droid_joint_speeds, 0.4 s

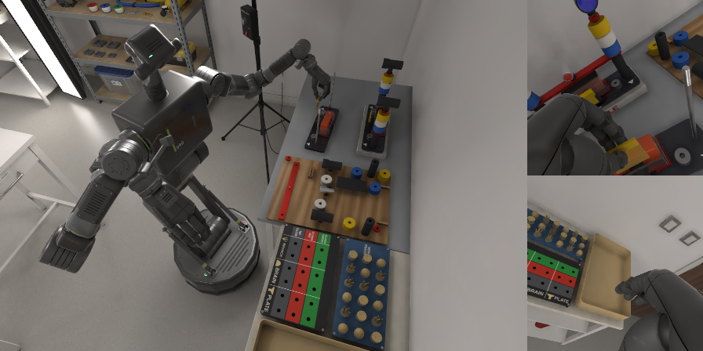R joints 97 64 -47 115 -95 110 -135, 380 -306 450, 0 0 -100, 100 0 0, 96, tips 15 -12 123, 21 106 124, 4 106 125, -13 107 122, -28 104 102. L joints -5 51 51 102 64 -96 -3, 327 573 210, 4 -17 -98, -98 -20 0, 0, tips 15 -42 124, 24 -56 125, 6 -56 125, -10 -42 56, -22 -41 51. Torso joints 381. Base. Camera 770 -511 1126, -36 50 -79, 84 54 -5

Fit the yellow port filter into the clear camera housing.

[0.00, 0.00, 0.00, 0.00, 0.00, 0.00, 0.00, 0.00, 0.000, 0.000, 0.000, 0.000, 0.000, 0.000, 0.000, 0.000, 0.000, 0.000, 0.000, 0.000, 0.000, 0.000, 0.000, -0.14, -0.27, 0.00, -0.23, -0.10, 0.30, -0.41, 1.00, 0.000, 0.000, 0.000, 0.000, 0.000, 0.000, 0.000, 0.000, 0.000, 0.000, 0.000, 0.000, 0.000, 0.000, 0.000, 0.000, 0.000, 0.000, 0.000]
